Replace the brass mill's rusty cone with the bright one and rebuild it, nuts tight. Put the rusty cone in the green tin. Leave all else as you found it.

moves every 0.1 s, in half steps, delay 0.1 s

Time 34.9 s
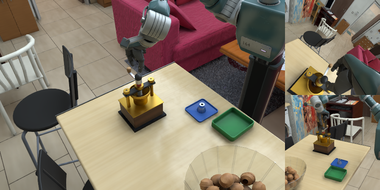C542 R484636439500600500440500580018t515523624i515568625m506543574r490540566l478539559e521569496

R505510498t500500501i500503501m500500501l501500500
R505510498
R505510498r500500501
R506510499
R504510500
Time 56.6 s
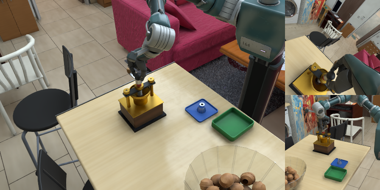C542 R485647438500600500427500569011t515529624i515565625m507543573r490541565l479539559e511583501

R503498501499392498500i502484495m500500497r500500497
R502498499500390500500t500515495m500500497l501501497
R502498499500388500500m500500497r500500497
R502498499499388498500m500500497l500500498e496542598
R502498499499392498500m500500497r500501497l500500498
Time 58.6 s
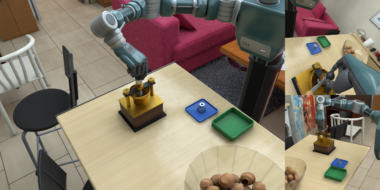C542 R484646438501600499587499450013t517527624i515565625m507544563r489543556l478541551e500613516

Rt499497500i500503500
hold
R503500501501504502500t499498499i500502500
R503500501501516502500t500497500i500503500m500499505r500500503l500499504
R503500501500536500500m500500506r500499504l500499503e501494532
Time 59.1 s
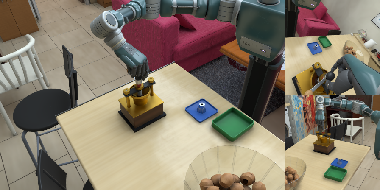C542 R485646438500600500587500450018t516524624i515569625m507544563r489543556l478541551e500613516

R503498501500570500500t500498500i500502500m499500507r500498507l501498505
R501498502501598502500m499500506r500499504l500500503
R502498504501608502500m500499505r500501503l500500503
R503498501500606500500m500500502r500500502l500500502e517482573
R504498498498602501500m500500502r500500502
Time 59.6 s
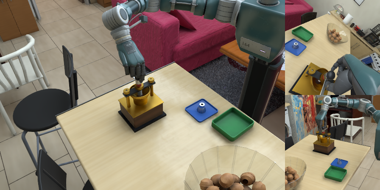C542 R484647439500600501538501407022t515521624i515572625m506543573r490541563l478540557e502612533

R504498498499598503500l501500501
R504498500499594503500r500500501l501500501
R504498500500594500500r500499501
R503498501500596500500l500500501
R504498498501600502500r500499501l500499501e495466460
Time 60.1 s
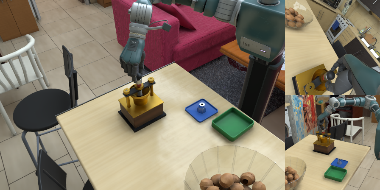C542 R485647439500600501453501412021t515521624i515572625m506543574r490541565l479540559e505606541

R504498498501606502500
R504498498501610502500
R504498498501614502500t500502500i500498500e496464403
R504498500501614502500t500504500i500496500m500500499
R506498499503612501500t500501500i500498500m500501500e507470394
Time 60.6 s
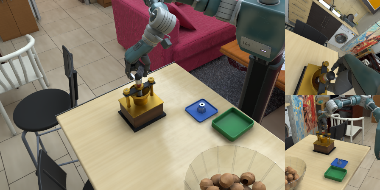C542 R485647439500600499401500488021t516522624i515572625m506543574r490540566l478539560e504597525

R506500499502610499500t500506500i500494500e522452396
R505498498503604501500t500508500i500496500m500500501e536440403
R504496500501580502500t500503500i500496500e533452426
R504496500500548500500t500498500e523470454
R503498501500508500500t501503499i501493498m500500499r500500499
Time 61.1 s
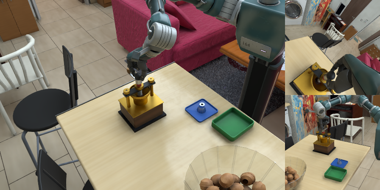C542 R485647438500600500430500572012t515529624i515567626m506543575r490540566l478539560e510585501

R503498501500470500500t501512497i501487496m500500497r500500497l501501498
R503500501500432500500t501514497i502486496e494494551
R503498501502404499500t500510497i501490497m500500497r500500497l501501497
R503498501502392499500t500510497i502490497m500500497r500500497
R501500502499388498500t499511497i501489497m500500497l501500498
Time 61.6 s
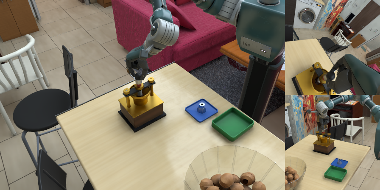C542 R485647438500600500409500542010t516529624i515564625m506543571r490540563l479540557e510582509

R501498502499388498500t499513496i502487496m500500497r500500497l500500498
R501498502500388500500t499515496i502485496m500500497l500500498
R502500499500392500500m500500497r500501497l500500498e497546587
R500500500497396499500m500500497r500501497l500501498
R500500500499404498500i503485495m500500497l500501498
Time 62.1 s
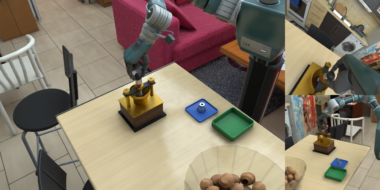C542 R485646438500600501416501446010t517529624i515564625m507544567r490540559l479540554e507592534

R500500500499410498500
R502500499499412498500t498515496m500501498r500501499l500501498
R502500499498414496500
R504500498498414496500e479558479
R504500498499406498500r500502499e475566459
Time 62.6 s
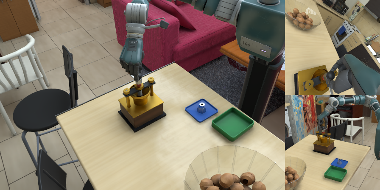C542 R484646438500600501483501401010t517529624i516564625m507544563r490541557l478542551e506602541

R502500499499394498500
R504500498499390498500
R504500498499392498500t499513496i502486496
R504500498499410498500t499506498i500494498e491506410
R505500498501436497500t500499500i500501500
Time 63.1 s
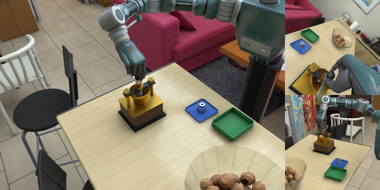C542 R484646438499600500568500427010t516530624i516565625m507545563r490543556l478542550e501613525

R504500500502476499500
R504500500502516499500t499499500i500502500
R503498501503556501500t499499500i500502500e502496549
R503498501501586502500t500497500i500504500
R503498503501602502500t500493500i500505500m500499505r500500503l501498502
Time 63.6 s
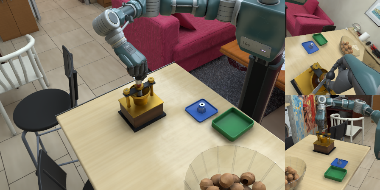C542 R484646438500600501574500433014t516527624i516567625m507545563r490543556l478542550e500613522

R503500503500608500500t500495500m500498507r500498506l501498505e518484580
R504498498498604501500i499502500m500498507r500496505l500499504
R504498498498598501500m500500506r500498505l500501504
R504498500498596501500m500501504r499501503l500499504
R503500501500594500500m500501503r500501503l501499504
